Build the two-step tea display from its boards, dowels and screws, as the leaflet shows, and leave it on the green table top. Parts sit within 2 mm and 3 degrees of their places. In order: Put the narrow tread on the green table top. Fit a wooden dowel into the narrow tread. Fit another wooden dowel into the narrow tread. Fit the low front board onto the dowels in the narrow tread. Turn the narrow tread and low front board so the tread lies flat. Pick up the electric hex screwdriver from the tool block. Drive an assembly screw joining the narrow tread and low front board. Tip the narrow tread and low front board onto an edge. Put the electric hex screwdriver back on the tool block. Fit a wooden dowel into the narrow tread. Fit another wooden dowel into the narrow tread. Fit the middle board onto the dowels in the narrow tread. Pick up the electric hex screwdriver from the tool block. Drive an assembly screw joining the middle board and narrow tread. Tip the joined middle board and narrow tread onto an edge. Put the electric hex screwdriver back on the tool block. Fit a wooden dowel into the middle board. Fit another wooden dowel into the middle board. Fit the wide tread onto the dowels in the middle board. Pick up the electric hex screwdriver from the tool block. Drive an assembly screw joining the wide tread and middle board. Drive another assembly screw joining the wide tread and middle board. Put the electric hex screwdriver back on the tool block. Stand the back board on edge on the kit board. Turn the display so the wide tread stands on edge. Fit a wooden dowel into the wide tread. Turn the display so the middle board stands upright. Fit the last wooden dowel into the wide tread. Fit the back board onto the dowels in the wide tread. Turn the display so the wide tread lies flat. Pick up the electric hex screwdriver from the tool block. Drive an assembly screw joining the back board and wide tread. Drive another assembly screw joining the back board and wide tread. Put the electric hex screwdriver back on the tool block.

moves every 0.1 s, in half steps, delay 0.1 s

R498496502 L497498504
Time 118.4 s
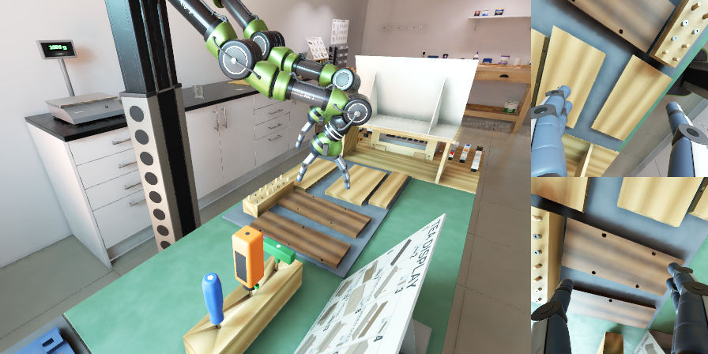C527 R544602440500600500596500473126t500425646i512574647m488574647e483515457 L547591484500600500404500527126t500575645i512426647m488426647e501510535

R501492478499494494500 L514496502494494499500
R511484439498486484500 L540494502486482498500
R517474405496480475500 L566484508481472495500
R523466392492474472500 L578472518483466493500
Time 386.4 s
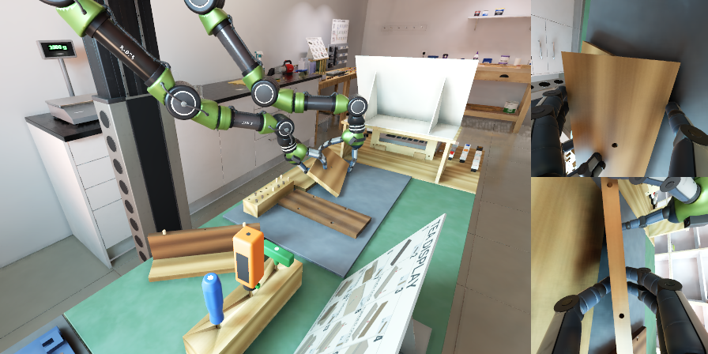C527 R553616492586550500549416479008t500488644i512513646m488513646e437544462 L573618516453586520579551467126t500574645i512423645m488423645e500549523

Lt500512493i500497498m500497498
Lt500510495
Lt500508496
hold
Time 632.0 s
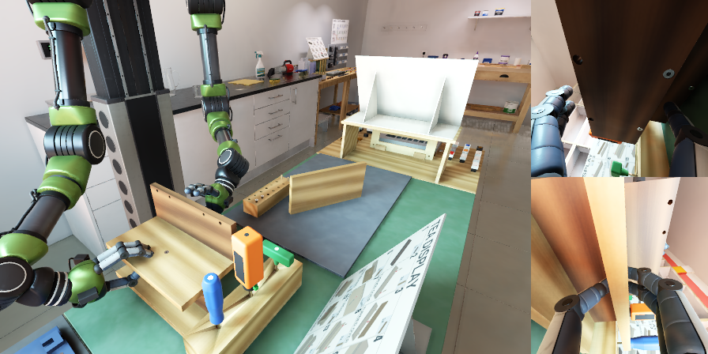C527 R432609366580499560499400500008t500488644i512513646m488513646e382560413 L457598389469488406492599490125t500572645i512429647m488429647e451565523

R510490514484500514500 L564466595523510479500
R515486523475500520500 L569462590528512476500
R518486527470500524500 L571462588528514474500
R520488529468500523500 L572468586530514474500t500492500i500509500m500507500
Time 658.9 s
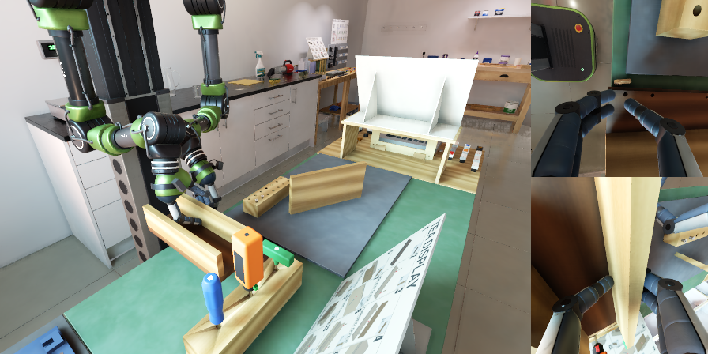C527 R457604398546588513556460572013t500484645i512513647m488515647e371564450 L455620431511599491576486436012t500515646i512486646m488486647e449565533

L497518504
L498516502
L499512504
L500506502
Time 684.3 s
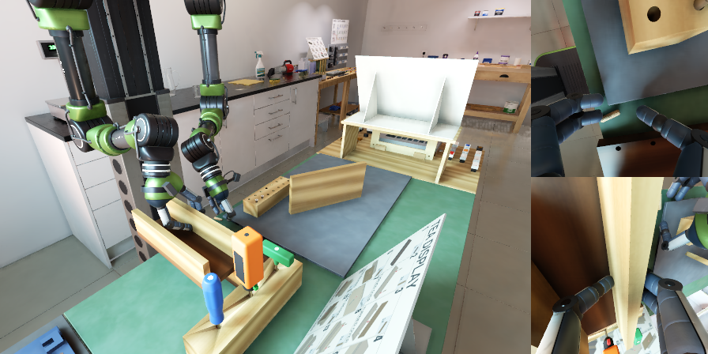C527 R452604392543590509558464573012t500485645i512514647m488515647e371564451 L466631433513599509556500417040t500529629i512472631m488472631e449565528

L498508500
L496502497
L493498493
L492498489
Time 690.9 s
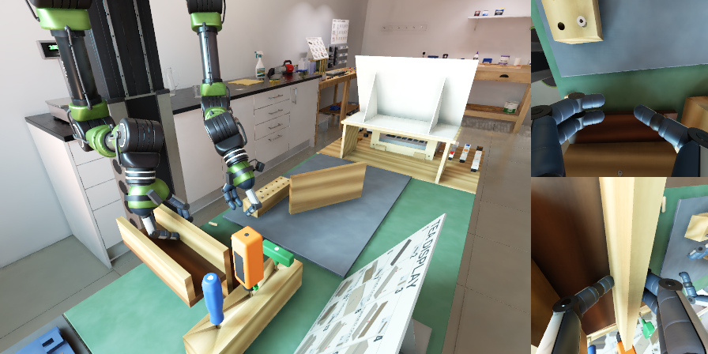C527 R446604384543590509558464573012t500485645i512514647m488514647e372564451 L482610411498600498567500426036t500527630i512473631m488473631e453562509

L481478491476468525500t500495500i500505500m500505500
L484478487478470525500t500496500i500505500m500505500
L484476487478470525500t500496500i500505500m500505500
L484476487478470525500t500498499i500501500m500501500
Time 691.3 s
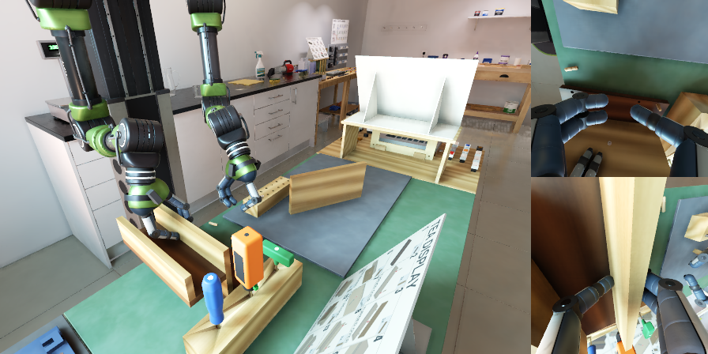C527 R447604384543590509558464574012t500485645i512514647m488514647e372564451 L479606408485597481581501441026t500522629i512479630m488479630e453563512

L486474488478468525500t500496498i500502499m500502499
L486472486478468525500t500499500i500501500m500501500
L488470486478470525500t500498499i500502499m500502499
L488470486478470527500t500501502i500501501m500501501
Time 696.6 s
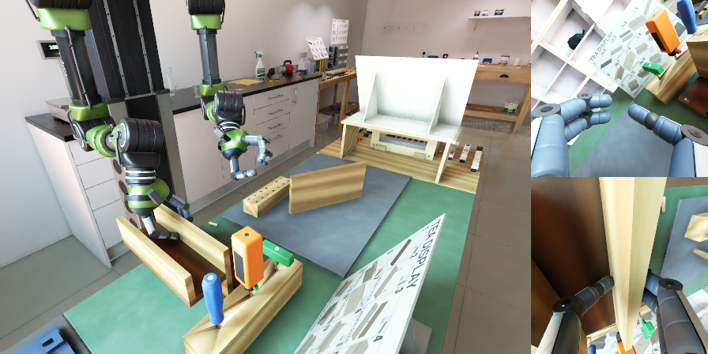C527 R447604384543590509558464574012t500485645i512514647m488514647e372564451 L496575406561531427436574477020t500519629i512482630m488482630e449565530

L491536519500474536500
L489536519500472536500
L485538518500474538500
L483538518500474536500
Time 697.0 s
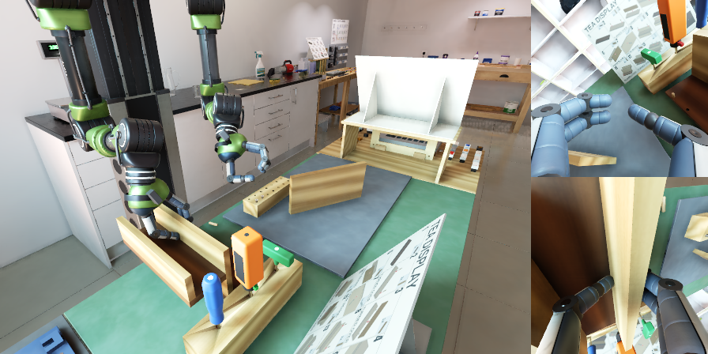C527 R447604384543590509558464574012t500485645i512514647m488514647e372564451 L495582409564545438426558465020t500519629i512482630m488482630e449565531

L481540517502474537500
L479540519504474537500
L477538519504474537500
L475538518504472537500
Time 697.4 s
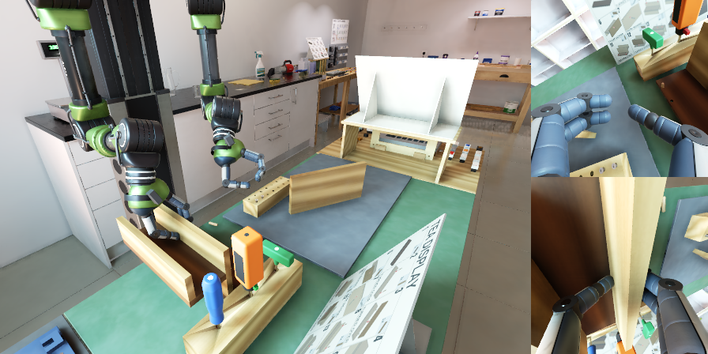C527 R447604384543590509558464574012t500485645i512514647m488514647e372564451 L491590412561561449421540453020t500519629i512482630m488482630e449565530

L471540518505472535500
L469540517507474535500
L465538519507474535500
L463538519507474535500
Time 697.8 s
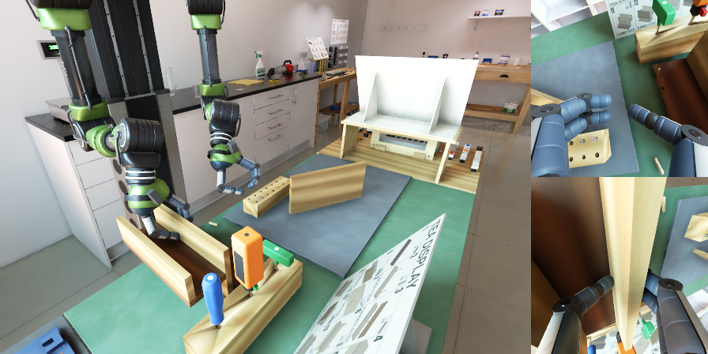C527 R447604384543590509558464574012t500485645i512514647m488514647e372564451 L486598415553575461423524441020t500519629i512482630m488482630e449565530

L461536518509474536500
L461536518509474536500
L457534518511472536500
L455536519511472536500
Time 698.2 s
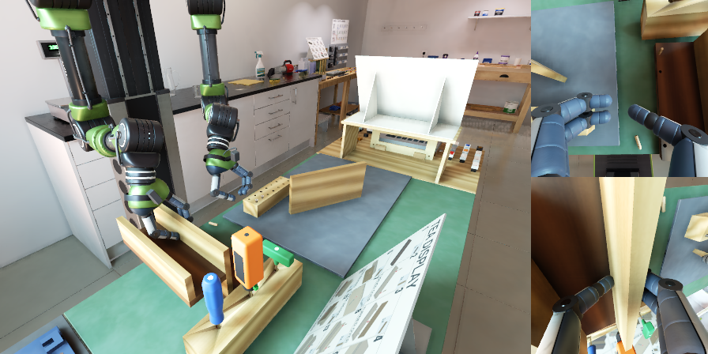C527 R447604384543590509558464574012t500485645i512514647m488514647e372564451 L479605419540588473430511429020t500519629i512482630m488482630e449565529

L453532517511472534500
L451532517511474534500
L449530516513474534500
L449530516515474535500
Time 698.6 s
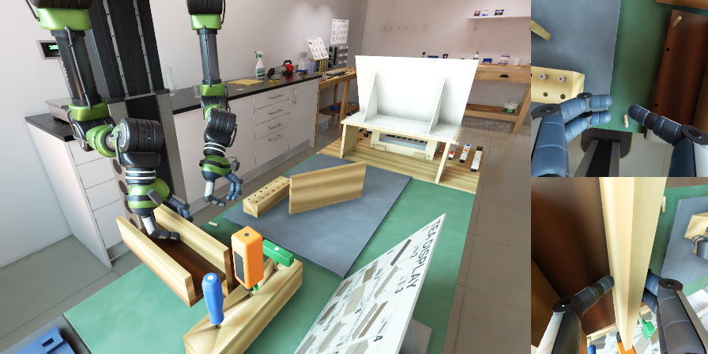C527 R447604384543590509558464574012t500485645i512514647m488514647e372564451 L470611422524596486442502418020t500519629i512482630m488482630e449565529

L447530516515474533500
L447532514516476531500
L462540510511484522500
L481546505
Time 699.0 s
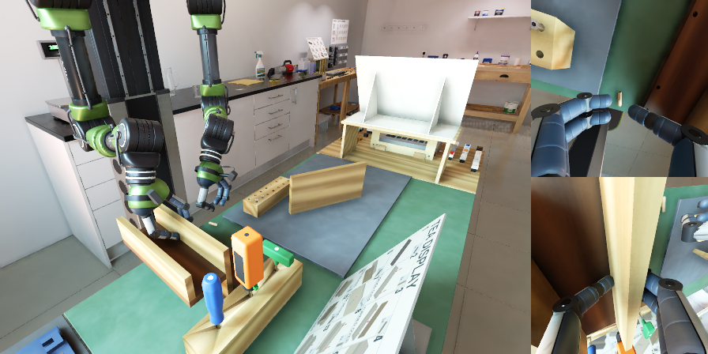C527 R447604384543590509558464574012t500485645i512514647m488514647e372564451 L460617425505600497456500410020t500519629i512482630m488482630e449565527

L495552503
L500550502
L500536502
L500516502
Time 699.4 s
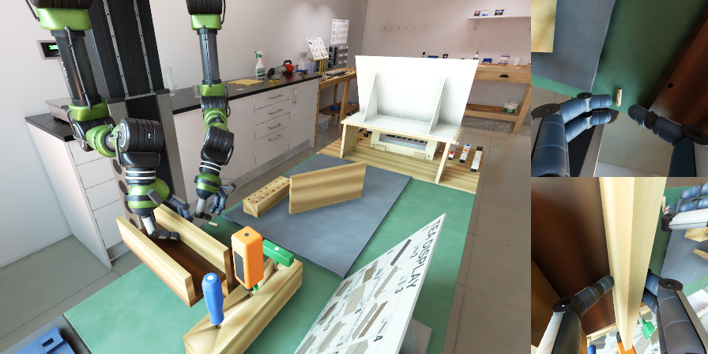C527 R447604384543590509558464574012t500485645i512514647m488514647e372564451 L458626426500600500459500409020t500519629i512482630m488482630e449565526

hold
hold
L500508502500498500500
L502516502
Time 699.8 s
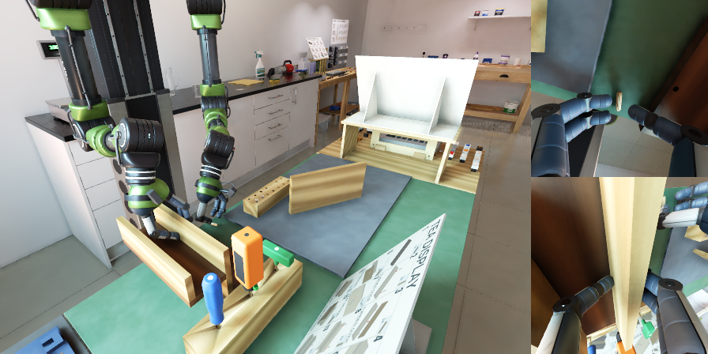C527 R447604384543590509558464574012t500485645i512514647m488514647e372564451 L458628426500600500459500409020t500519629i512482630m488482630e449565526

L502520502500498500500
L502518502500498500500
L500516502
L500512502
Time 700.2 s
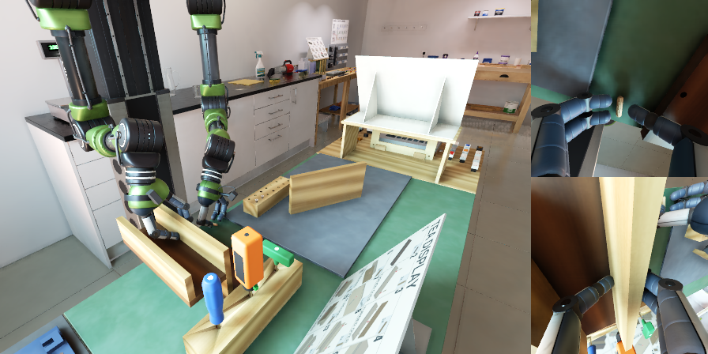C527 R447604384543590509558464574012t500485645i512514647m488514647e372564451 L458632426500600500461500408020t500519629i512482630m488482630e449565526

L500508500
hold
L500502502
Li500499500
Lt500495500i500504500m500505500
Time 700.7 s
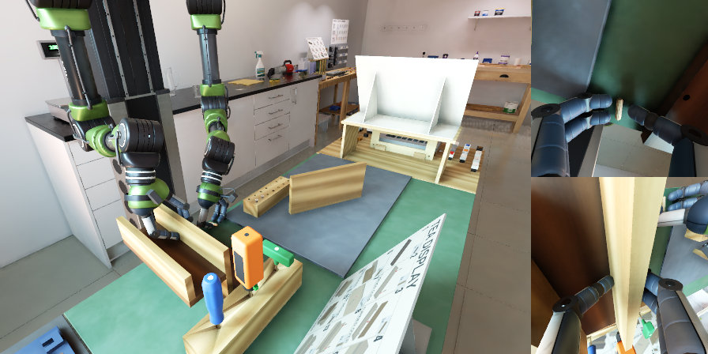C527 R447604384543590509558464574012t500485645i512514647m488515647e372564451 L458633426500600500461500408019t500519629i512483630m488482630e449565526

hold
Li500504500m500505500
Lt500496500i500505500m500505500
Lt500496500i500505500m500505500
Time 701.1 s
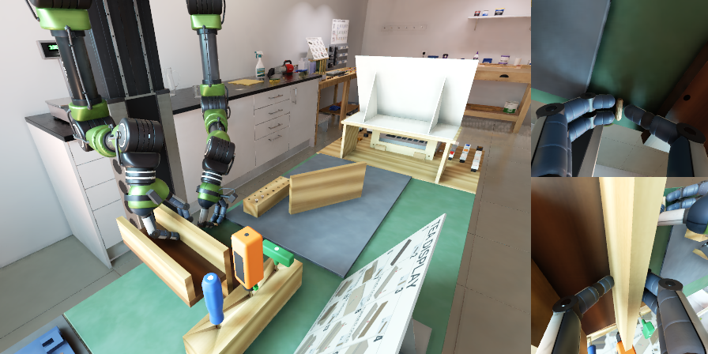C527 R447604384543590509558464573012t500485645i512514647m488514647e372564451 L458633426500600500461500408009t500514629i512487630m488488630e449565526

Lt500496500i500505500m500505500
Lt500496501i500505500m500505500
Lt500501501i500505500m500502500
Lt500500499i500501499m500501499
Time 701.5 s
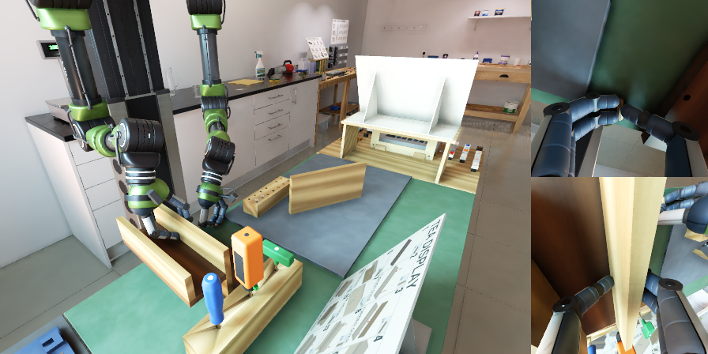C527 R447604384543590509558464574012t500485645i512514647m488514647e372564451 L458633426500600500461500408001t500510629i512491631m488492631e449565526

Lt500498498i500501498m500502498
Lt500497498
Lt500497499m500501499
Li500501500
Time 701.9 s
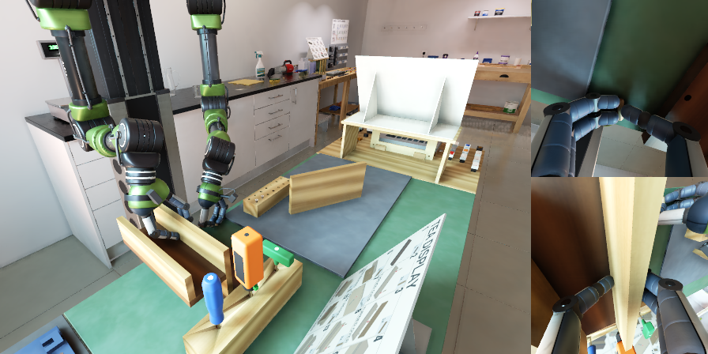C527 R447604384543590509558464574012t500485645i512514647m488514647e372564451 L458633426500600500461500408001t500510628i512491630m488492630e449565526

hold
hold
hold
hold
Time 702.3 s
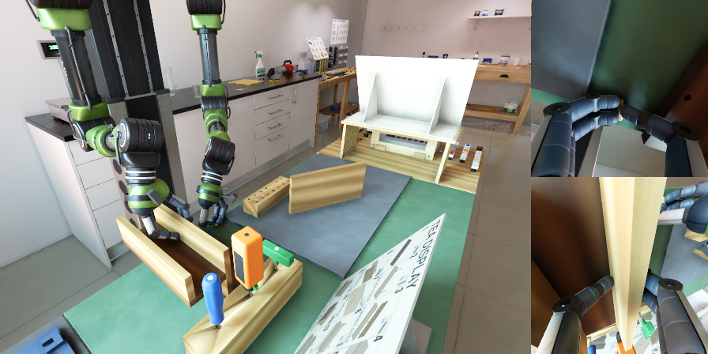C527 R447604384543590509558464574012t500485645i512514647m488514647e372564451 L458633426500600500461500408001t500510628i512491630m488492630e449565526

hold
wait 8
L500496502
L500490502
L500486502
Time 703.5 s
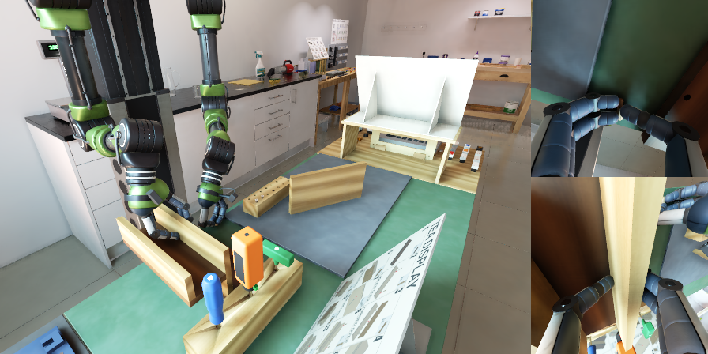C527 R447604384543590509558464574012t500485645i512514647m488515647e372564451 L458633426500600500461500408001t500509628i512491630m488492630e449565526

L500484500i500502499m500502500
Lt500499500m500502500
hold
L500498502t500499500i500502500
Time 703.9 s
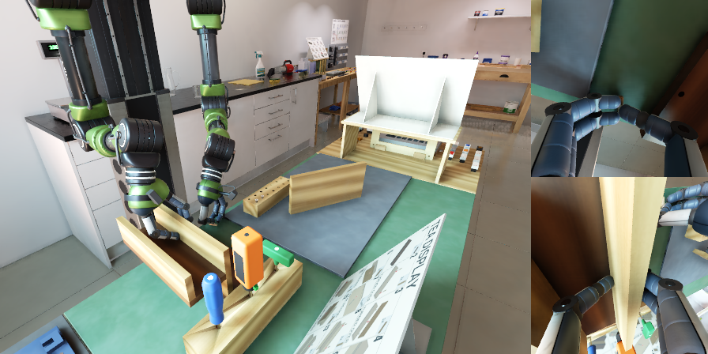C527 R447604384543590509558464573012t500485645i512514647m488514647e372564451 L458631426500600500461500408000t500508628i512493630m488494630e449565526

Lt500499500m500501500
Lt500499500m500501500
Lt500499500m500502500
Lt500499500i500501500
Lt500499500
Lt500498499
Li500501499m500502499
R500498502
Lt500499500
Li500501500
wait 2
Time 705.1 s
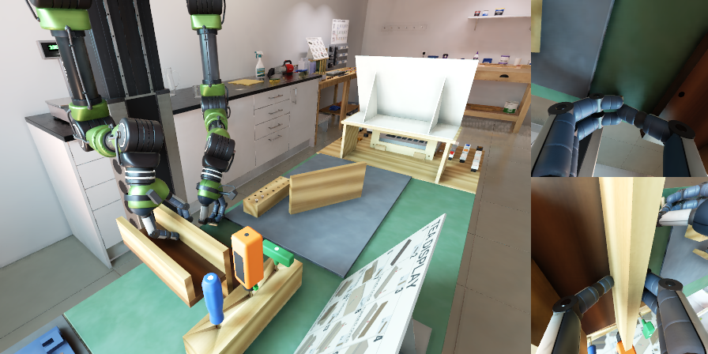C527 R446604384543590510558464573012t500485645i512514647m488514647e372564451 L458631426500600500461500408000t500506628i512495630m488496630e449565526

Lm500501500
hold
R500500502
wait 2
Lt500501500i500499500m500500499
Lt500506501i500494501m500494500
Lt500511501i500489501m500488500
Lt500511501i500489501m500487501
hold
Li500496500
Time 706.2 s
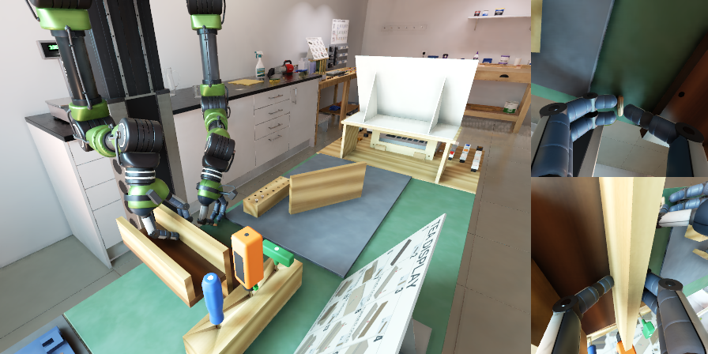C527 R446604384543590510558464573012t500485645i512514647m488514647e372564451 L458631426500600500461500408011t500515629i512486631m488487630e449565526

hold
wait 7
L497502504
L497506504
L500512502
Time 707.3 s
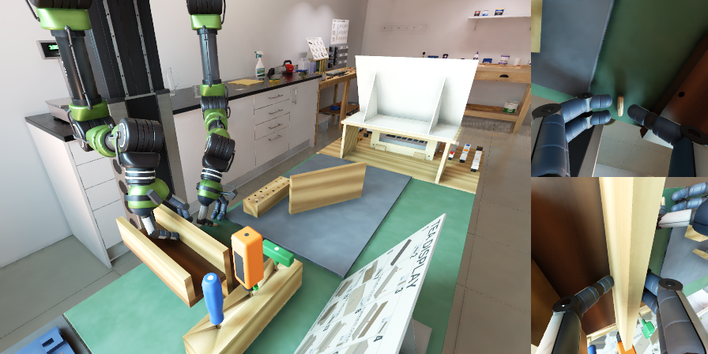C527 R446604384543590510558464573012t500485645i512514647m488514647e372564451 L458631426500600500461500408019t500519629i512483631m488482631e449565526

L500514502
L500510502
hold
hold
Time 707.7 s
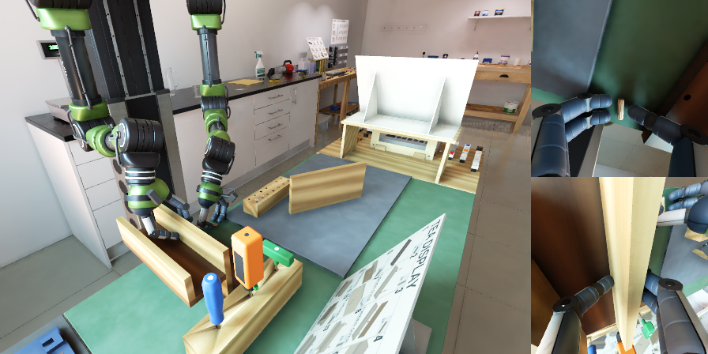C527 R446604384543590510558464573012t500485645i512514647m488514647e372564451 L458633426500600500461500408019t500519629i512483631m488482631e449565526

L500502502t500495500i500505500m500505500
hold
Lt500495500i500505500m500505500
Lt500495500i500505500m500505499
Lt500495500i500505500m500505499
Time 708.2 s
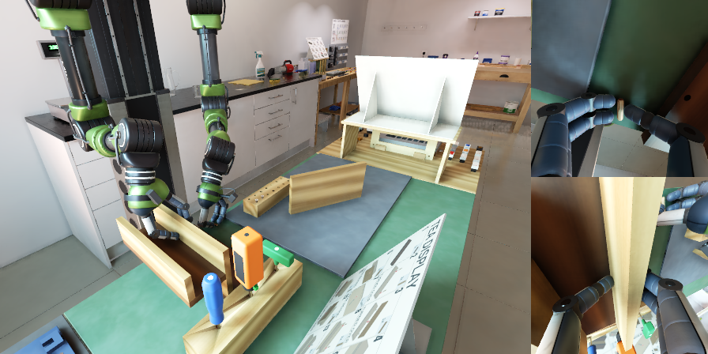C527 R446604384543590510558464573012t500485645i512514647m488514647e372564451 L458633426500600500461500408010t500514629i512487630m488487631e449565526

Lt500496500i500505500m500505500
Lt500496500i500505500m500505500
Lt500499500i500501500m500500499
Lt500499499i500501499m500500499
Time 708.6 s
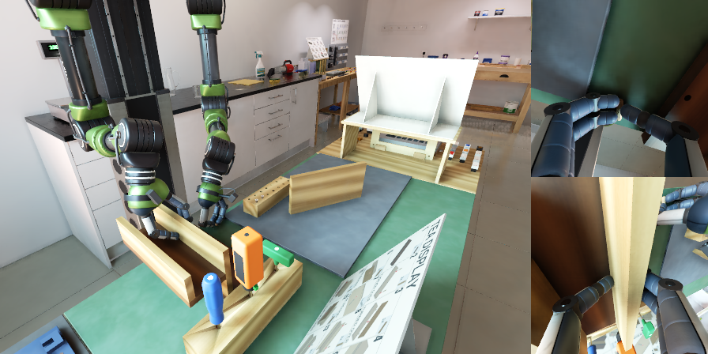C527 R446604384543590510558464573012t500485645i512514647m488514647e372564451 L458633426500600500461500408001t500510629i512491631m488491631e449565526

hold
hold
hold
hold
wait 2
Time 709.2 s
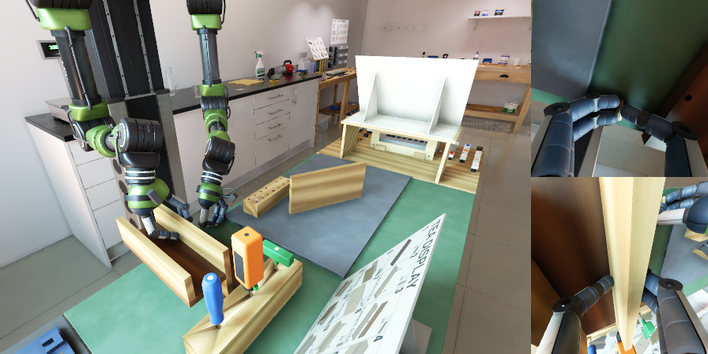C527 R446604384543590510558464573012t500485645i512514647m488514647e372564451 L458633426500600500461500408001t500510629i512491631m488491630e449565526

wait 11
L497500506500506500500
L497500510498512500500
L496500512498514500500
L496500512500516500500
L496500512500516500500
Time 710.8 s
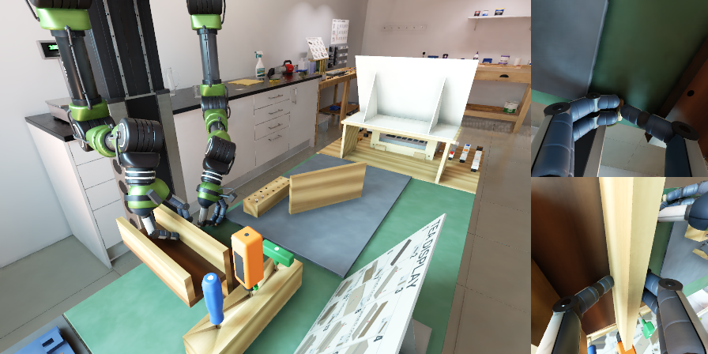C527 R446604384543590510558464573012t500485645i512514647m488514647e372564451 L458633427500600499456500410001t500510629i512491631m488491630e449565527

L496500512500516500500
L496500514500516500500
L496500514500516500500
L496500514500516500500
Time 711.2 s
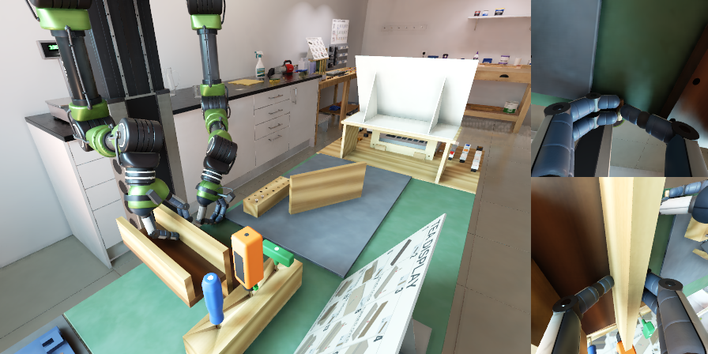C527 R446604384543590510558464573012t500485645i512514647m488514647e372564451 L457633429500600500447500415001t500510629i512492630m488491630e449565527

L496500514500514500500
L496502514500514500500
L496502514500514500500
hold
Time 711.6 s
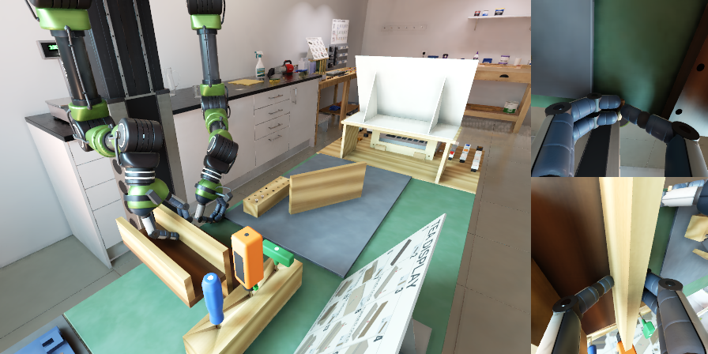C527 R446604384543590510558464573012t500485645i512514647m488514647e372564451 L457633430500600500439500421001t500510629i512493630m488491630e449565528

hold
hold
L499502506
L497502506
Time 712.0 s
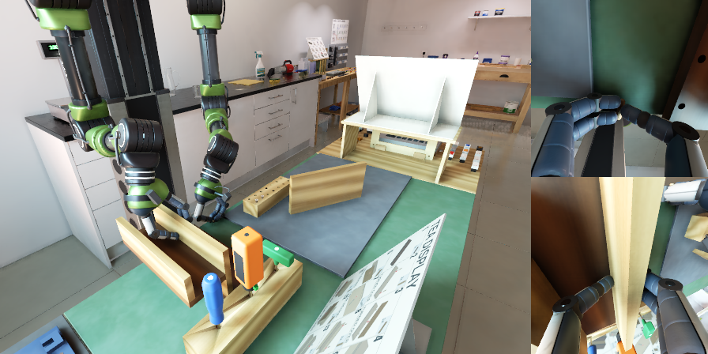C527 R446604384543590510558464573012t500485645i512514647m488514647e372564451 L456633431501600500435500424001t500510629i512493630m488491630e449565528

L495502507
hold
L497502506
hold
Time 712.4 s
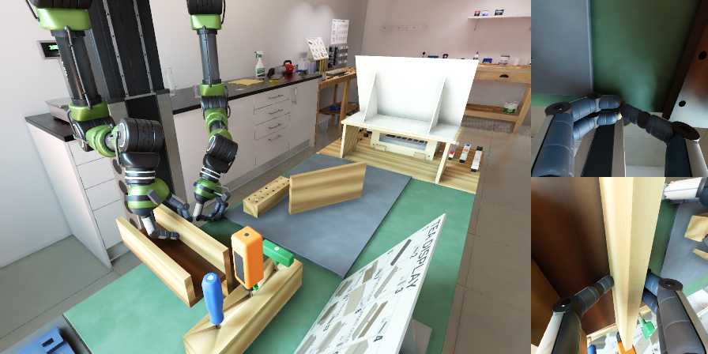C527 R446604384543590510558464573012t500485645i512514647m488514647e372564451 L456633431501600500435500424001t500510629i512493630m488491630e449565529

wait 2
Lt500499500
L500500502t500501500
Lt500502500i500498500m500498500
Lt500503500i500497500m500497500
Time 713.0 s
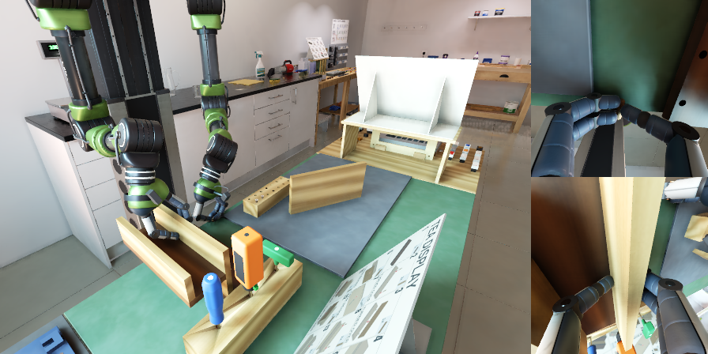C527 R446604384543590510558464573012t500485645i512514647m488514647e372564451 L455633432500600500436500424001t500510629i512492630m488491630e449565529

Lt500504500i500495500m500495500
Lt500503500m500497500
Li500495501
Li500495501
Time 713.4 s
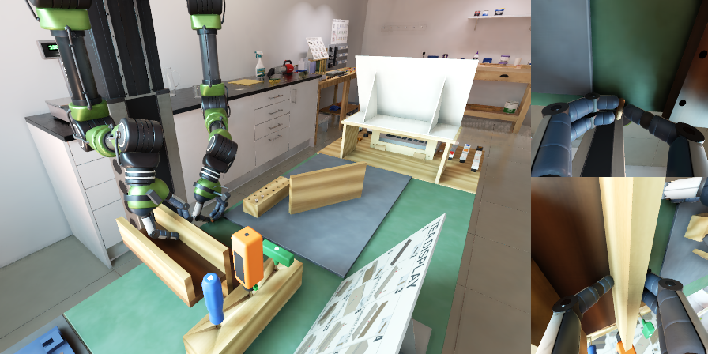C527 R446604384543590510558464573012t500485645i512514647m488514647e372564451 L455633431500600500436500423008t500514629i512490629m488487630e449565529

hold
Li500497501
hold
hold
Li500498502
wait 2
Li500499501
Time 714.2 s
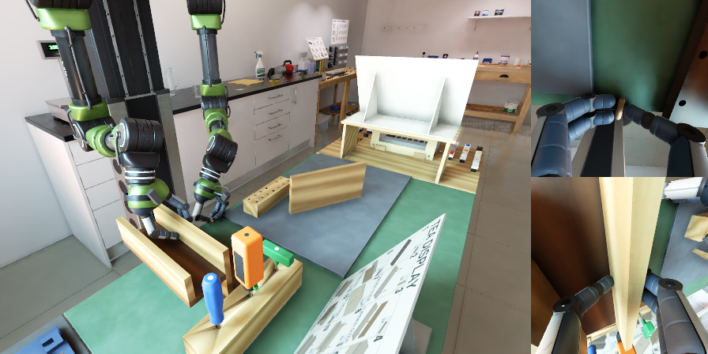C527 R446604384543590510558464573012t500485645i512514647m488514647e372564451 L455633431500600500436500423011t500515629i512486631m488486630e449565529

L500496502i500500501
L500490502
L500484502
L500480502i500500499m500499500
L499480504500498500500
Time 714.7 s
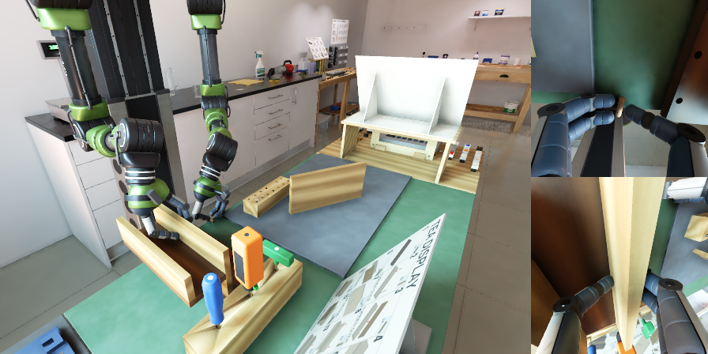C527 R446604384543590510558464573012t500485645i512514647m488514647e372564451 L456631432500600500436500423011t500515629i512486632m488486630e449565529

L497484504502494500500t500501500
L495488503502486502500
L491494505502478502500
L491498507502474502500
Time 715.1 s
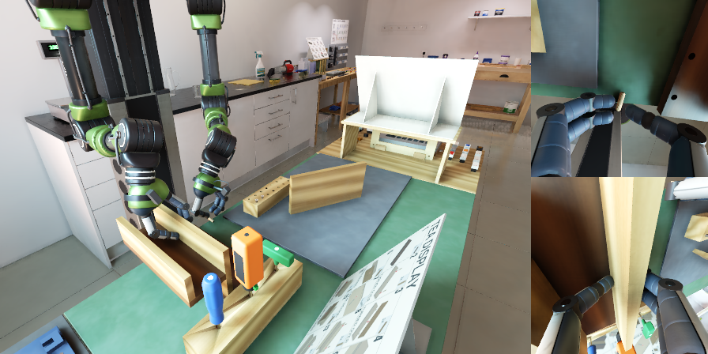C527 R446604384543590510558464573012t500485645i512514647m488514647e372564451 L455628432499600501440500420013t500516629i512486631m488486630e449565530

L491500507504474503500
L491500505504472503500
L491500505504472503500
L491500507502472500500
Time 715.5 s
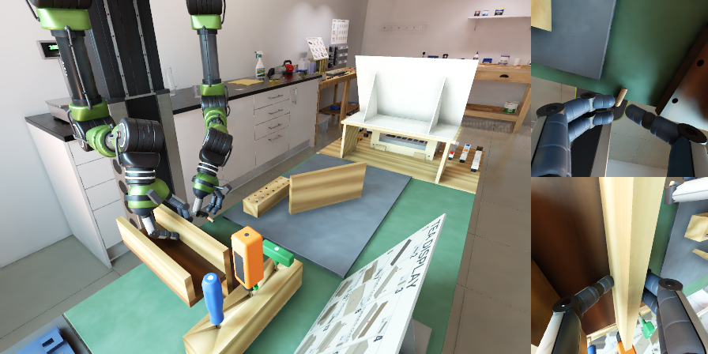C527 R446604384543590510558464573012t500485645i512514647m488514647e372564451 L453628433497600503457502410013t500516629i512486631m488486630e448565532

L491500507502472500500
L491502509504472503500
L491502507504472503500
L491500505502478502500
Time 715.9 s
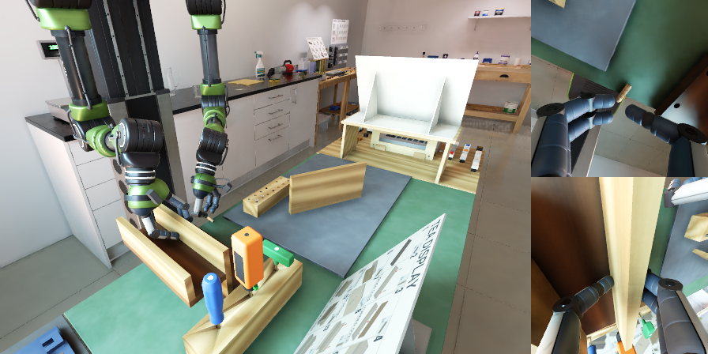C527 R446604384543590510558464573012t500485645i512514647m488514647e372564451 L452629434496600504471503404013t500516629i512486631m488486630e448565533

hold
hold
hold
L500504502505498497500
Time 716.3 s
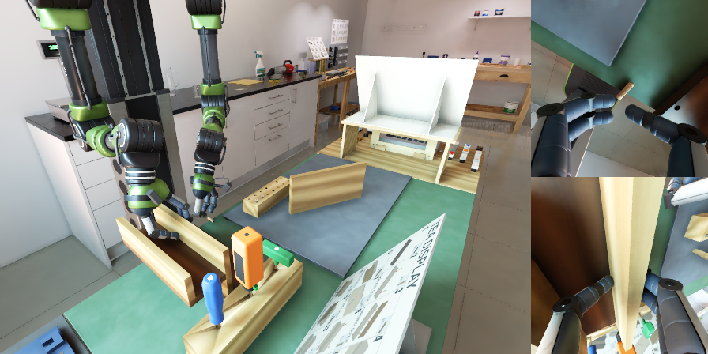C527 R446604384543590510558464573012t500485645i512514647m488514647e372564451 L451629434495600504478503402013t500516629i512486631m488486630e448565534

L499508504507496493500t500498499i500502499m500501499
L499510504509496491500t500498500i500501500m500502500
L499508504510498489500t500499500i500501500m500501500
L500506502507498493500t500499500i500501500m500501500
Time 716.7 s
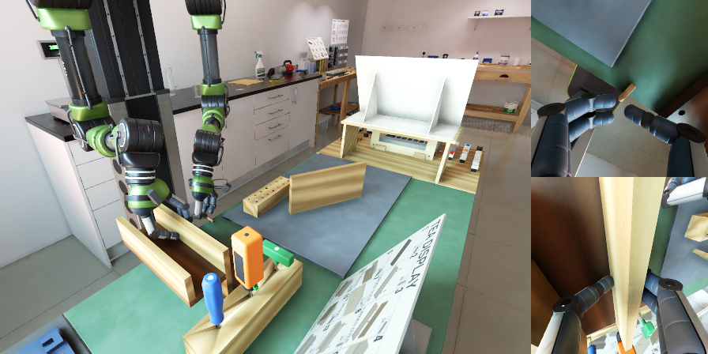C527 R446604384543590510558464573012t500485645i512514647m488514647e372564451 L451630434499600509481508402010t500514629i512487630m488487630e448565533

hold
Lt500500501m500500501
hold
L498502502
L498506502
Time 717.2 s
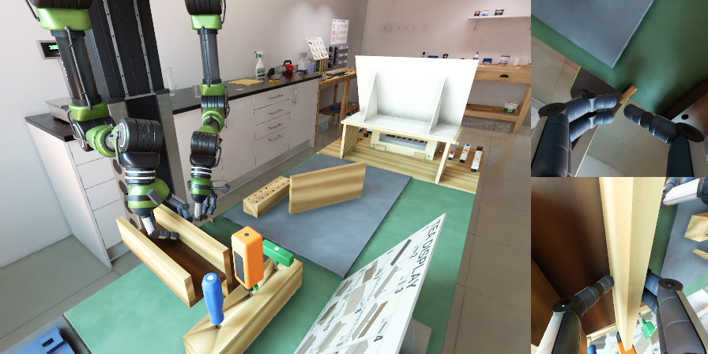C527 R446604384543590510558464573012t500485645i512514647m488514647e372564451 L451631435501599511482511402010t500514630i512488630m488487631e449565531

L500508502
L500508502
L500508502
L500508502
